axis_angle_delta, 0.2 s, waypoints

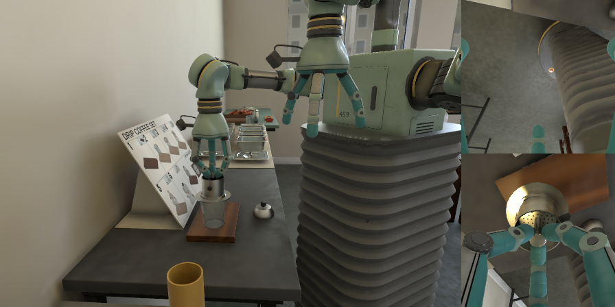R 516 -71 163, 0 0 -100, -99 -13 0, 12, tips 0 -14 146, 12 7 146, -12 7 146. L 385 158 305, 0 0 -100, 18 -98 0, 142, tips 0 82 147, 71 -41 147, -71 -41 147. Base. Camera 765 571 386, -41 -88 -25, -90 43 -2

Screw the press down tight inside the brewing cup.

right position: 0.0 -0.1 -0.3; rotation: 0.00 0.00 -1.00 40.5; gripper: 0.0; thumb: 0.0 1.2 -0.5; index: -1.5 -0.8 -0.9; middle: 1.4 -1.0 -0.8
left position: 0.0 0.0 0.0
base: 0.0 0.0 0.0
